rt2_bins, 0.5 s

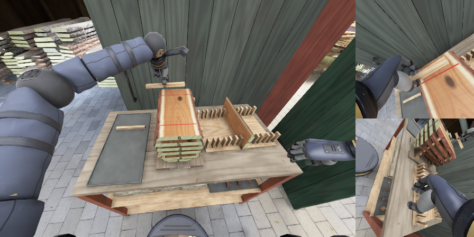R 345 -489 1045, 19 -11 -98, 31 95 -4, 34, tips 15 22 124, 21 71 125, 4 71 125, -12 72 122, -28 74 109. L 685 67 1196, 0 -1 -100, -100 -8 0, 13, tips 15 -33 124, 24 -61 125, 7 -61 125, -10 -42 56, -22 -42 51. Base. Head 0 45. Camera 131 0 1498, 71 0 -71, 0 -100 0

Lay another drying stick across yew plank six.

0 128 128 128 128 128 128 164 128 128 128 128 128 128 128 128 128 128 128 128 128 128 128 129 86 96 130 127 128 254 128 128 128 128 128 128 128 128 128 128 128 128 128 128 128 128 128 128 128 128
